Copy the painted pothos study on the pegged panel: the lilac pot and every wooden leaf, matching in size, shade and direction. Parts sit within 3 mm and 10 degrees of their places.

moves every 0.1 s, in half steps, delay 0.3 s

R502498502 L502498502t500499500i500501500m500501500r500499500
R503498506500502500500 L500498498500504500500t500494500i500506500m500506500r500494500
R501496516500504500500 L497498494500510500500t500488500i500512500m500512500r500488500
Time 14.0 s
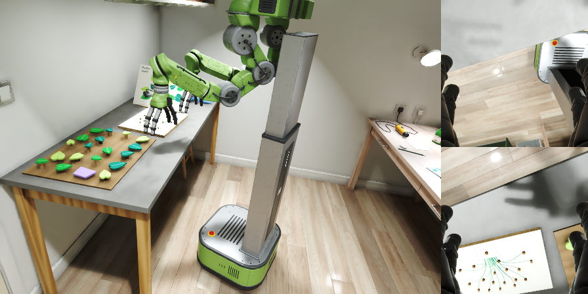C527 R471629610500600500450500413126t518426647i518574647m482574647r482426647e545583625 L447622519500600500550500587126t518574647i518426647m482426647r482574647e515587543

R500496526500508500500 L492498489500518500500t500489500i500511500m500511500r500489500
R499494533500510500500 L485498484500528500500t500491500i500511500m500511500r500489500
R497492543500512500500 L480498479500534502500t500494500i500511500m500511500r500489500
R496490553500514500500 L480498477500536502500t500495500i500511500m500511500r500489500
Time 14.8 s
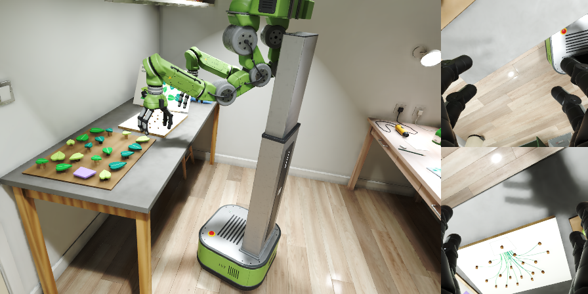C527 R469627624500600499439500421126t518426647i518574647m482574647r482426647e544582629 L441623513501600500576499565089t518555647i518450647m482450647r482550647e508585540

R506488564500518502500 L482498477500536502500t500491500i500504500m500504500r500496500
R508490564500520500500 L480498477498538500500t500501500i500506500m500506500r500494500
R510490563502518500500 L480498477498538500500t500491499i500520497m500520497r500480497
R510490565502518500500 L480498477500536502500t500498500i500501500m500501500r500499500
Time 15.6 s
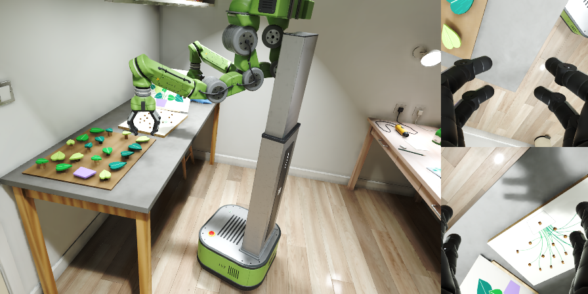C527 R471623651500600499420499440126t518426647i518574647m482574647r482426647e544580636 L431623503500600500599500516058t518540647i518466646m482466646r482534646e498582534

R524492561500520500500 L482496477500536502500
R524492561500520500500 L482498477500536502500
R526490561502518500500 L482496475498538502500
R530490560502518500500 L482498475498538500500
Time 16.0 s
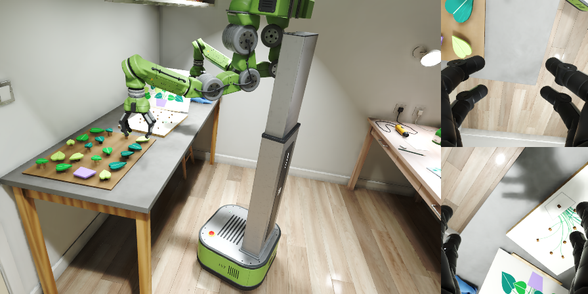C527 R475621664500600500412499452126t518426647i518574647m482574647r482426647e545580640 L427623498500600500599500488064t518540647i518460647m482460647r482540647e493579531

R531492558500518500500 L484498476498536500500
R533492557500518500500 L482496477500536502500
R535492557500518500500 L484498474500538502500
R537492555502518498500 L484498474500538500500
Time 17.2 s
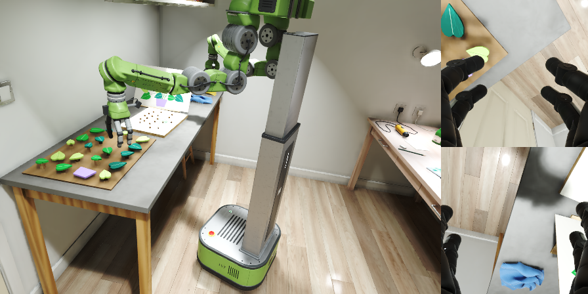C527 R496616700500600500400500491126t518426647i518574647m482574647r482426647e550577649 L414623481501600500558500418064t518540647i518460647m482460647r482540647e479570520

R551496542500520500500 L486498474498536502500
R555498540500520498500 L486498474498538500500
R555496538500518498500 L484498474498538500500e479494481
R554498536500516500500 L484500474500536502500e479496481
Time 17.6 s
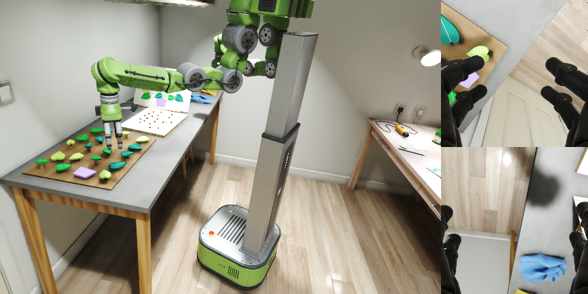C527 R507615709499600500400499505126t518426647i518574647m482574647r482426647e553577652 L410623475500600500534500406064t518540647i518460647m482460647r482540647e475566516

R552498534502516500500 L485502472500536502500e481496481
R551498528502516500500 L485502472498536502500
R544498523500514500500 L488506474498536500500
R535498519500512500500 L488506478500534500500
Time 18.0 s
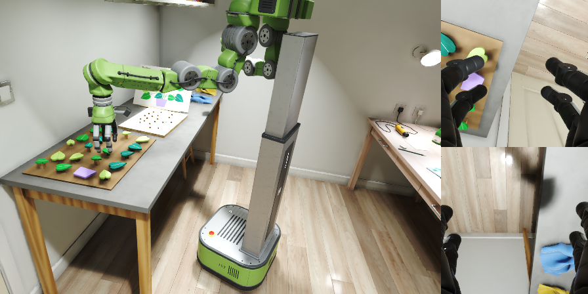C527 R518615717500600500402500518126t518426647i518574647m482574647r482426647e556577654 L406623469500600501507501400064t518540647i518460647m482460647r482540647e470564511

R527500514500508498500 L491510483500526502500
R522500511500506498500 L494510489498516502500
R517500507500504500500 L501508494498508500500
L502502498
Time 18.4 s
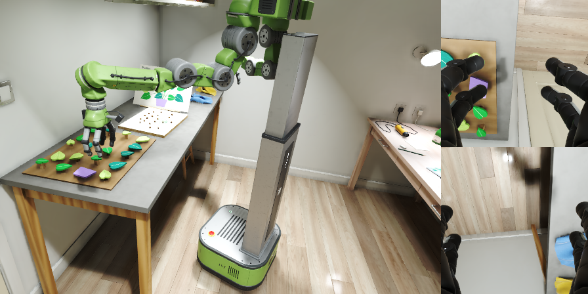C527 R525615721500600500403500526126t518426647i518574647m482574647r482426647e558577656 L403625464500600501482501402064t518540647i518460647m482460647r482540647e467562508

Le502518502
R502500502
hold
hold
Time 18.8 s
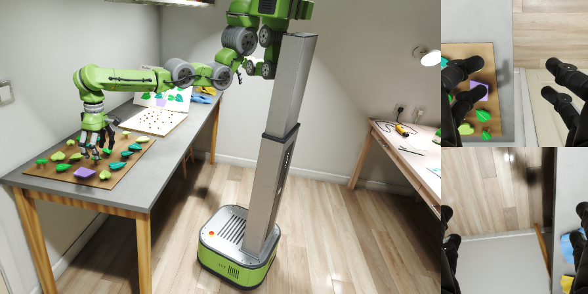C527 R527615722500600500404500528126t518426647i518574647m482574647r482426647e558577656 L402626463500600500479500402064t518540647i518460647m482460647r482540647e466563507

hold
L504498501
R506500501 L506496501
hold
L504496501
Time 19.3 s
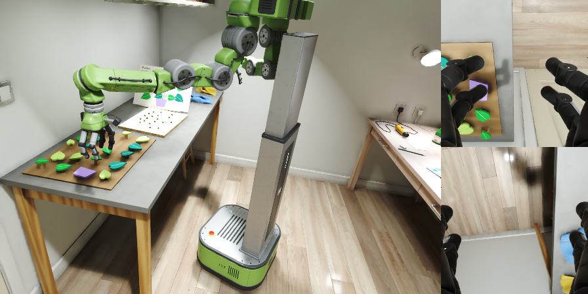C527 R527615722500600500404500528126t518426647i518574647m482574647r482426647e558577656 L402627463500600500479500402064t518540647i518460647m482460647r482540647e466563507

hold
Le502508502
hold
hold
hold
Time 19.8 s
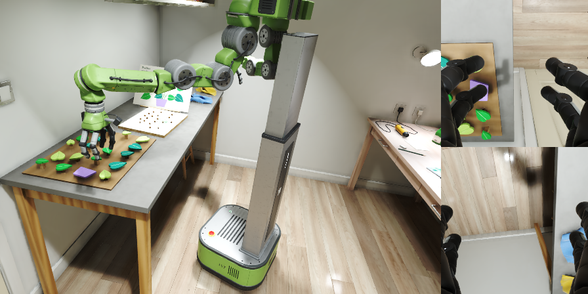C527 R527615722500600500404500528126t518426647i518574647m482574647r482426647e558577656 L403626464500600500479500402064t518540647i518460647m482460647r482540647e466564507

R504508501e500498500 L504506501e500514500
R504522501e500516498 L504520501e500528500
R502536500e500536500 L502534502e500538500
R502546500e500550500 L502544500e500546500
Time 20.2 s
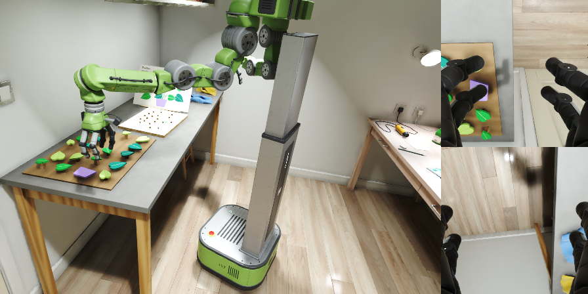C527 R527615722500600500404500528126t518426647i518574647m482574647r482426647e558577656 L403626464500600500479500402064t518540647i518460647m482460647r482540647e467565507

R502554502e500554500 L502552500e500552500
R502558502e500556500 L502556502e500554500
R502554502e500554500 L502552502e500550500
R504546499e500546500 L502544502e500546500
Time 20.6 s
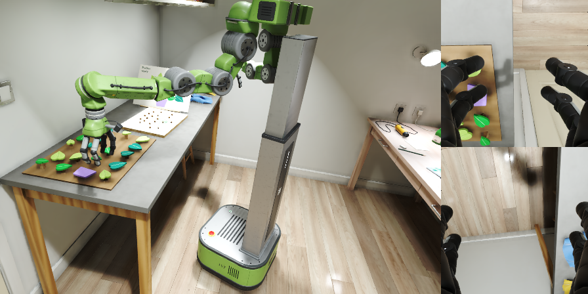C527 R527624722500600500404500528126t518426647i518574647m482574647r482426647e558587656 L403635463500600500479500402064t518540647i518460647m482460647r482540647e466574507

R504542499e500544500 L504540499e500544500
R502544502e500544500 L504540499e500544500
R502542502e498542500 L502540500e500544500
R502542502e500542500 L502540502e500542500
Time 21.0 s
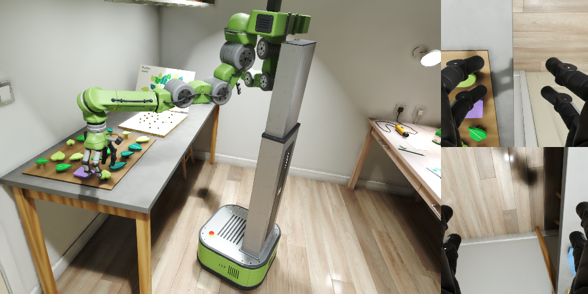C527 R527635722500600500404500528126t518426647i518574647m482574647r482426647e558597656 L403646464500600500479500402064t518540647i518460647m482460647r482540647e466585507

R502542500e500542500 L502540502e500542500
R502532500e500536500 L502532502e500538500
R504520499e498526500 L502518500e500528500
Le500514500
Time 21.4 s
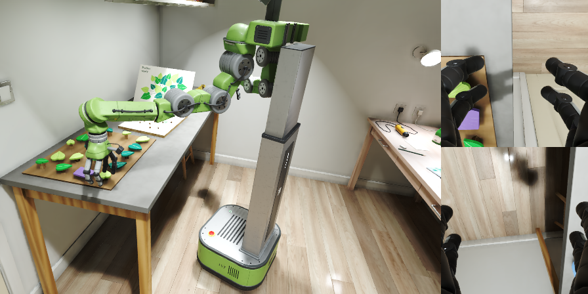C527 R527644722500600500404500528126t518426647i518574647m482574647r482426647e558606656 L403656464500600500479500402064t518540647i518460647m482460647r482540647e466594507

hold
R502500502
hold
hold
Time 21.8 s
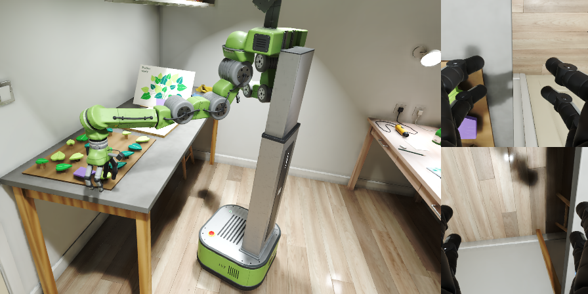C527 R527647722500600500404500528126t518426647i518574647m482574647r482426647e558609656 L403659463500600500479500402064t518540647i518460647m482460647r482540647e466598507

B502500497
B511501484
B523503467
B532503453
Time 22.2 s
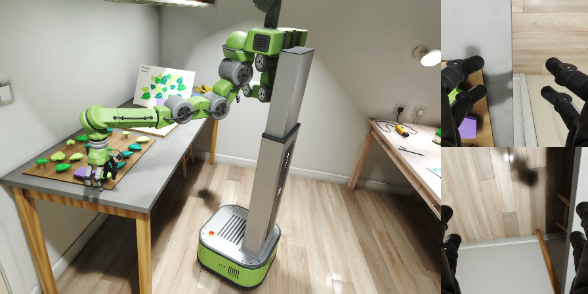C527 R527648722500600500404500528126t518426647i518574647m482574647r482426647e558609656 L403659464500600500479500402064t518540647i518460647m482460647r482540647e466598508

B534503450
B529503457
B517502475
hold
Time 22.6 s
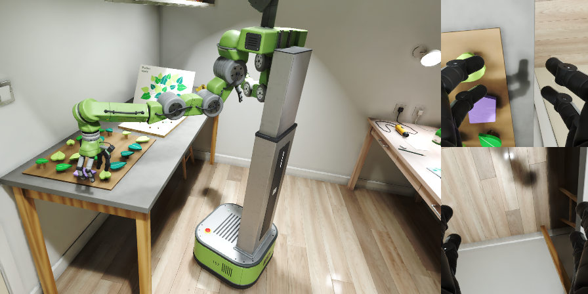C527 R534647728500600500407500538126t518426647i518574647m482574647r482426647e557610661 L383659485500600500469500405064t518540647i518460647m482460647r482540647e448598525

hold
hold
hold
hold
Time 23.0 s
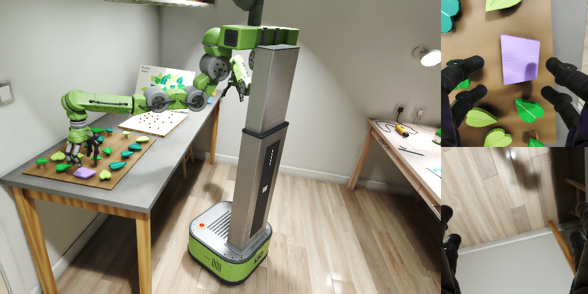C527 R536648734500600500410500543126t518426647i518574647m482574647r482426647e557609662 L371659500501600499463500407064t518540647i518460647m482460647r482540647e442598532

hold
hold
L506496498501500502500
hold
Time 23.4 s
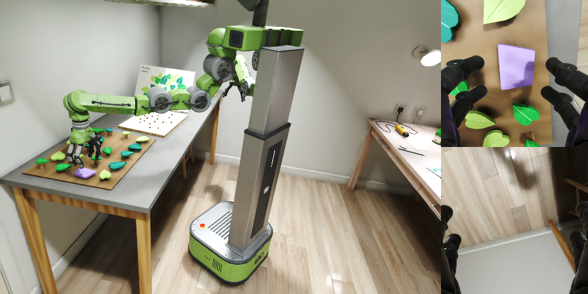C527 R537648733500600500410500543126t518426647i518574647m482574647r482426647e557610663 L372659499500600500463500407064t518540647i518460647m482460647r482540647e442598532

L506496498
L500502500
L488524502500496500500
L479544501500492500500
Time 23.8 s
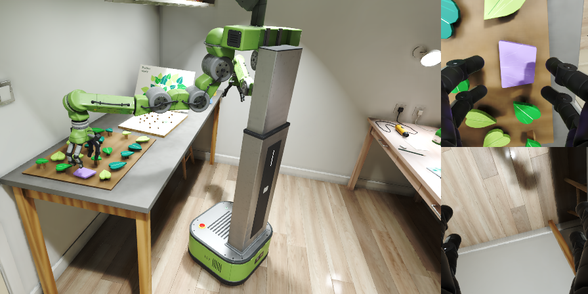C527 R537648733500600500410500543126t518426647i518574647m482574647r482426647e557610663 L372659499500600500463500407064t518540647i518460647m482460647r482540647e442598532

L487546498
L497538497
L504534499
L504532499t500497500i500503500m500503500r500497500
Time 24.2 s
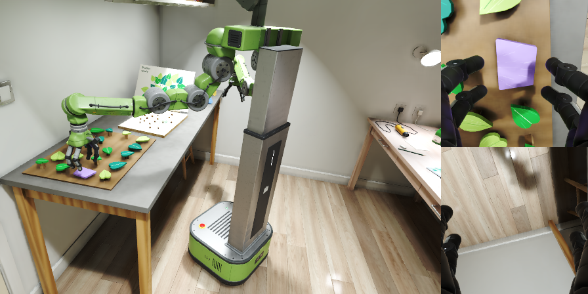C527 R537648733500600500410500543126t518426647i518574647m482574647r482426647e557610663 L369665499500600500466500406064t518540647i518460647m482460647r482540647e439599531

L503522501t500495500i500505500m500505500r500495500
L501510502t500495500i500505500m500505500r500495500
Lt500495500i500505500m500505500r500495500
L502500499t500499500i500502500m500502500r500498500
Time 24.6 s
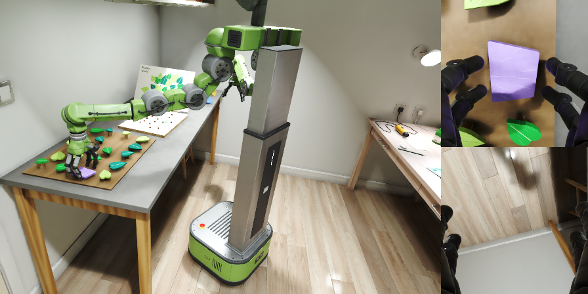C527 R537648733500600500410500543126t518426647i518574647m482574647r482426647e557610663 L369673498500600500466500406062t518539647i518461647m482461647r482539647e438601530

Lt500496499i500506499m500506499r500494499
Lr500495499
L504496499r500495499
L502490499
L503480501
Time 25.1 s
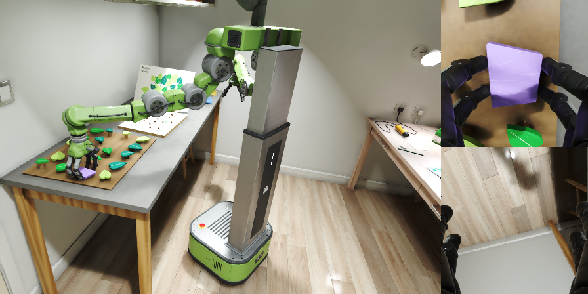C527 R537648733500600500410500543126t518426647i518574647m482574647r482426647e557610663 L369674499500600500466500406053t518534646i518465647m482465647r482534647e438602530

L506460506500498500500
L510444516500496500500
L520444542500488500500
L534454569500480500500
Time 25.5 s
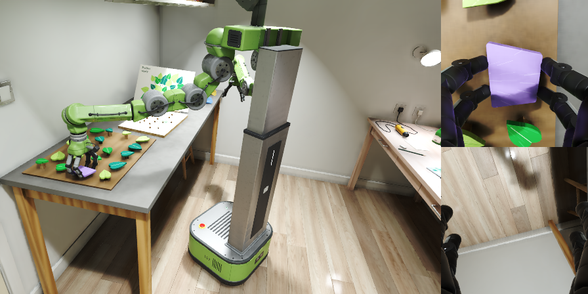C527 R537648733500600500410500543126t518426647i518574647m482574647r482426647e557610663 L369670499500600500467500406053t518534646i518465647m482465647r482534646e439601531

L543472589501474497500
L544488599501472497500
L545498603501470497500
L547500602501470497500
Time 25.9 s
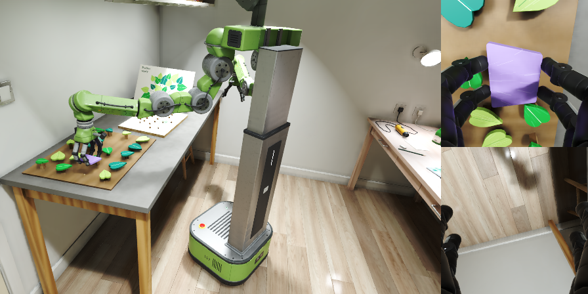C527 R537648733500600500410500543126t518426647i518574647m482574647r482426647e557610663 L374661511499600499479499402053t518534646i518465647m482466647r482534646e447605539

L547500602502470499500e549522547
L547500602502470499500e548518543
L547500602501470497500e545518540
L547502602503470497500e542520537
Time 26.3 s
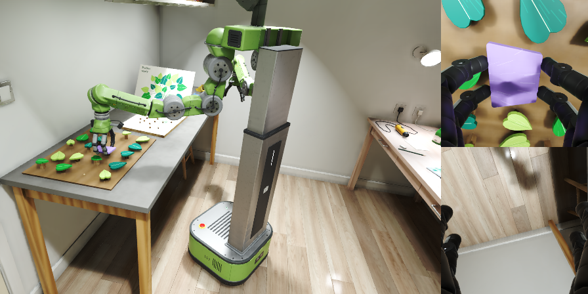C527 R537648733500600500410500543126t518426647i518574647m482574647r482426647e557609663 L384660533499600499501499400053t518534646i518465647m482466647r482534646e458612550

L544500601504470499500e539518533
L545500603502468499500e536518532
L547500602501468497500e535514530
L547502602501470497500e532512527
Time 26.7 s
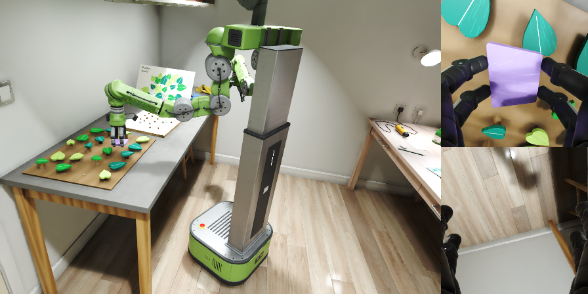C527 R537648733500600500410500543126t518426647i518574647m482574647r482426647e557609663 L393660554499600500523500403053t518534646i518465647m482466647r482534646e468616558

L546500600502470499500
L546500600502470499500
L546500600503470497500
L547500602503470497500e514504523
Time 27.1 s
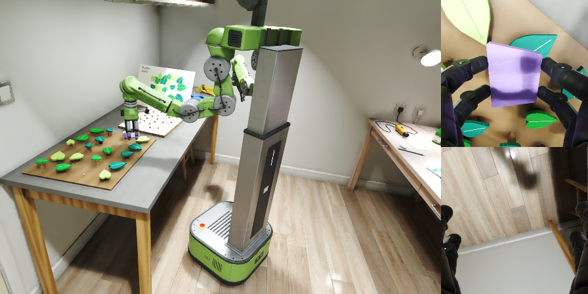C527 R537648733500600500410500543126t518426647i518574647m482574647r482426647e557610663 L402660576499600499544500410053t518534646i518465647m482466647r482534646e476619564

L546500600502470499500e514496523
L546500599502470499500e510496524
L546500600502470499500e505502528
L546500600502470499500e500502532
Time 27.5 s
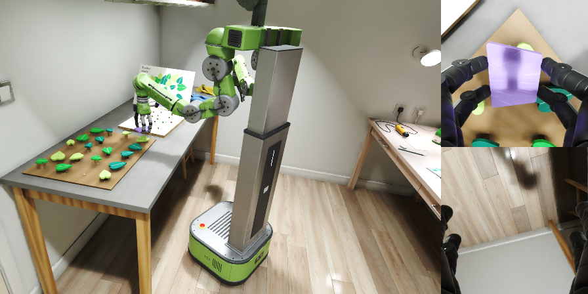C527 R537648733500600500410500543126t518426647i518574647m482574647r482426647e557609663 L411660597499600499563500422053t518534646i518465647m482466647r482534646e480620569

L544500599502470499500e498498532
L544500599502470499500
L546498599502472499500
L546498599502472499500
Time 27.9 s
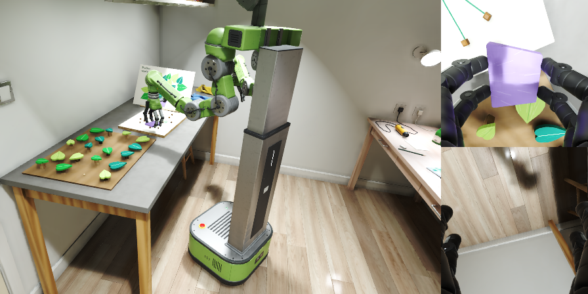C527 R537648733500600500410500543126t518426647i518574647m482574647r482426647e557610663 L421661619500600499579500438053t518534646i518465647m482466647r482534646e480620575

L546498599503470501500
L544500599503470501500
L541506590504472499500
L537514578504476499500
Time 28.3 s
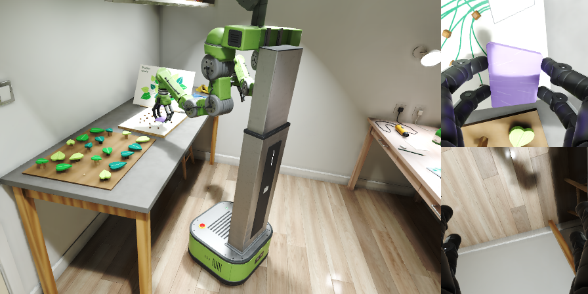C527 R537648733500600500410500543126t518426647i518574647m482574647r482426647e557610663 L430661640500600499590500457053t518534646i518465647m482466647r482534646e479621585

L524520551502484499500
L512522523
L504514505503498501500
hold
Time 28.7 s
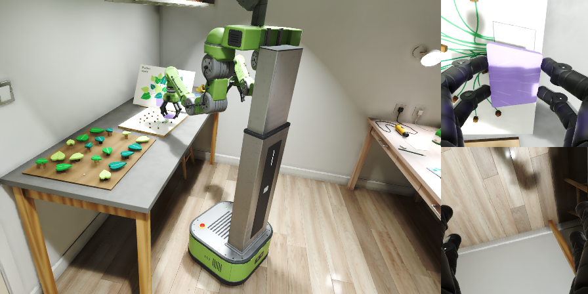C527 R537648733500600500410500543126t518426647i518574647m482574647r482426647e557610663 L437663657500600499596500473053t518534646i518465647m482466647r482534646e478623595

hold
hold
hold
hold
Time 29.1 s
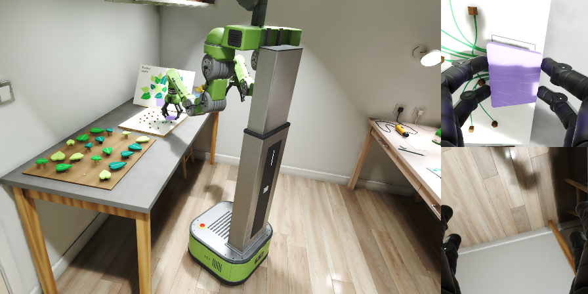C527 R537648733500600500410500543126t518426647i518574647m482574647r482426647e557609663 L438665658499600500597500474053t518534646i518465647m482466647r482534646e478624596

L499500496
L496500495
hold
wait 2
L502506499
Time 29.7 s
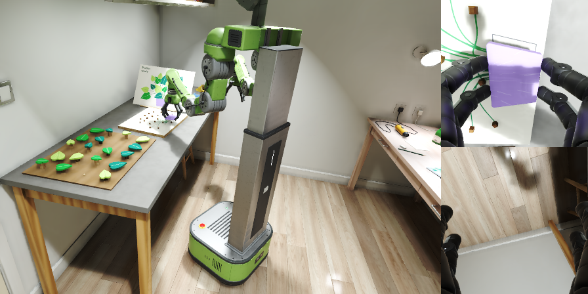C527 R537648733500600500410500543126t518426647i518574647m482574647r482426647e557609663 L437666658500600500597500474053t518534646i518465647m482466647r482534646e478624595

L503514501
L502514499
L501510497
L501510497
L499508498
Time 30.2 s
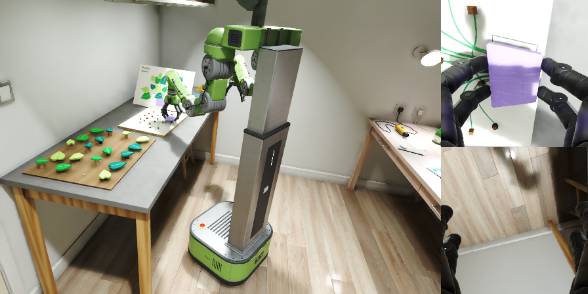C527 R537648733500600500410500543126t518426647i518574647m482574647r482426647e557609663 L438668658500600500596500474053t518534646i518465647m482466647r482534646e478625595

L499510498
L501512497
hold
hold
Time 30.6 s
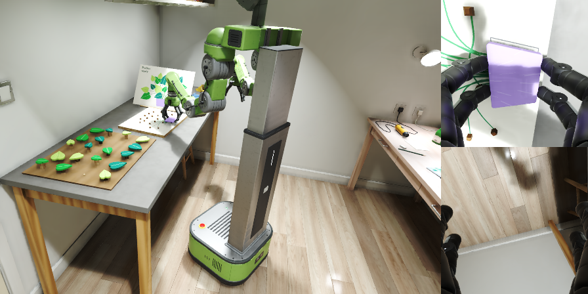C527 R537648733500600500410500543126t518426647i518574647m482574647r482426647e557609663 L437670658500600500596500474053t518534646i518465647m482466646r482534646e478627595

L501500497
hold
Lt500498500i500504500m500504500r500496500
Lt500499500i500501500m500501500r500499500
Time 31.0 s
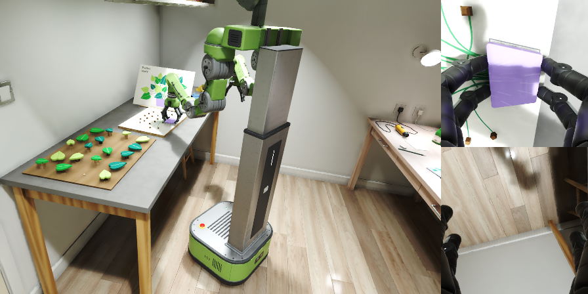C527 R537648733500600500410500543126t518426647i518574647m482574647r482426647e557609663 L437671658499600500596500474052t518534646i518465646m482466646r482534646e479627595

Re499502503 L499498498t500501500i500499500m500499500r500501500e500492500
L499496498t500501500i500499500m500499500r500501500
Lt500502500i500498500m500498500r500502500
L501496497t500503500i500497500m500497500r500503500
L501494497
L501490497t500502500
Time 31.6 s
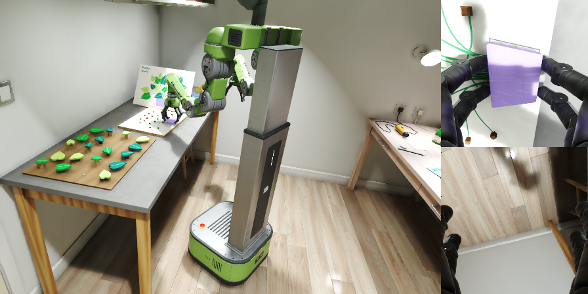C527 R537648733500600500410500543126t518426647i518574647m482574647r482426647e557610663 L437671658500600500596500474055t518535646i518464647m482464647r482535647e479626595

L499482496t500499500i500501500m500501500r500499500
L496472487500502500500t500499500i500501500m500501500r500499500
L488466470500506500500
L476472441500512500500
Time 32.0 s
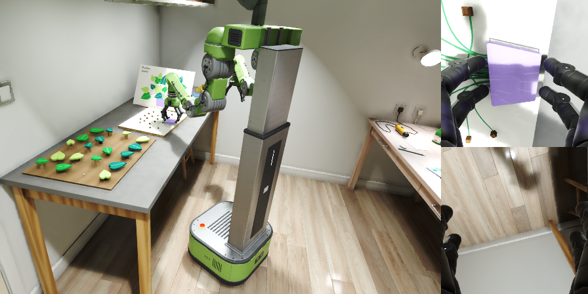C527 R537648733500600500410500543126t518426647i518574647m482574647r482426647e557610663 L438670658499600500596501474060t518538646i518462647m482462647r482538646e479625595

L463482415499516498500
L459492402499518498500
L457498398500520500500
L455500399498520501500
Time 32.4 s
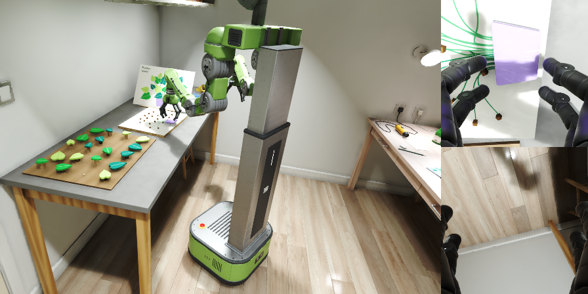C527 R537648733500600499410500543126t518426647i518574647m482574647r482426647e557610663 L434664649499600500595501468059t518537646i518462647m482462647r482537647e479624589

L456500399498520501500
L455500397498520501500
L457500396498520501500
L457500396497520499500
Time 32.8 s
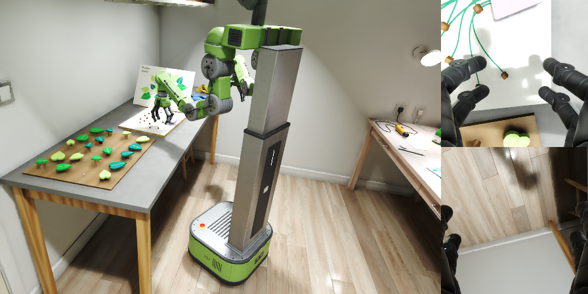C527 R537648733500600500410500543126t518426647i518574647m482574647r482426647e557610663 L425663628500600501589501455059t518537646i518462647m482462647r482537647e480624578

L458502400497520499500
L460504406498518501500
L463506415498516501500
L476510441498512501500
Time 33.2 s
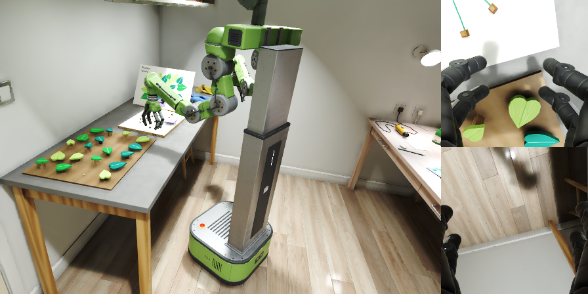C527 R537648733500600500410500543126t518426647i518574647m482574647r482426647e557610663 L415663607500600501581500442059t518537646i518462647m482462647r482537647e480623571

L486510465
L494506483498502501500
hold
hold
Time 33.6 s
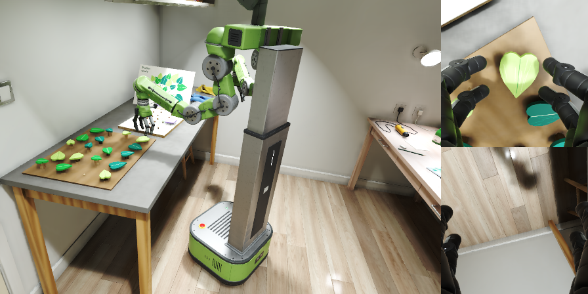C527 R537648733500600500410500543126t518426647i518574647m482574647r482426647e557610663 L409665592500600501575500434059t518537646i518462647m482462647r482537647e479623567

hold
hold
L506512500501504502500
L509526501501508502500
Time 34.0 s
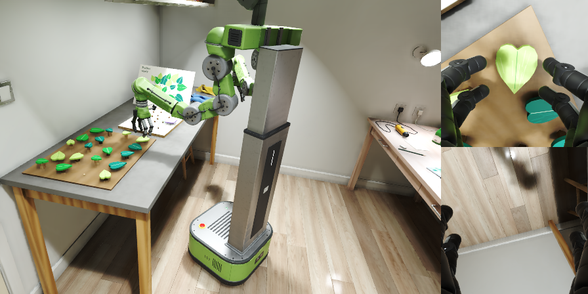C527 R537648733500600500410500543126t518426647i518574647m482574647r482426647e557610663 L408665591500600500575500433059t518537646i518462647m482462647r482537647e479623567

L508536499500506500500
L504538499t500497500i500503500m500503500r500497500
L502528499t500495500i500505500m500505500r500495500
L500514500i500505500m500505500r500495500
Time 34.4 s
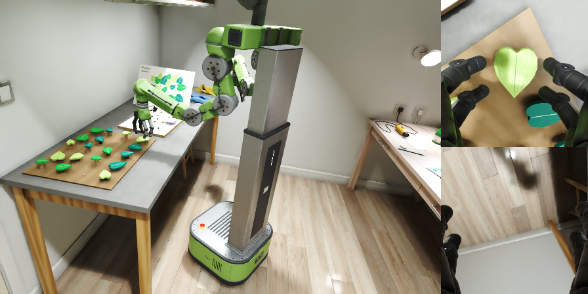C527 R537648733500600500410500543126t518426647i518574647m482574647r482426647e557610663 L409669591500600500572500431059t518537646i518462647m482462647r482537647e480626567

Lt500495500i500505500m500505500r500495500
Lt500495500i500505500m500505500r500495500
Lt500497499i500505499m500505499r500495499
Li500505499
